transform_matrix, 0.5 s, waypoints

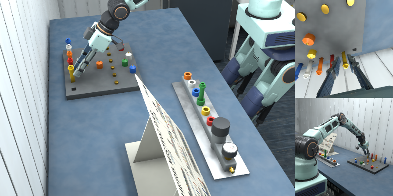R 830 154 76, 59 1 -81, -1 100 0, 30. Base. Camera 794 1314 834, -15 -77 -62, -98 20 -1
matrix: -0.808 -0.011 0.589 0.830 -0.008 1.000 0.007 0.154 -0.589 0.001 -0.808 0.076; gripper: 0.030
base: 0.000 0.000 0.000

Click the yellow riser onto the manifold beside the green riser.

matrix: -0.807 -0.020 0.590 0.844 -0.015 1.000 0.012 0.155 -0.590 0.001 -0.807 0.057
base: 0.001 0.000 0.000
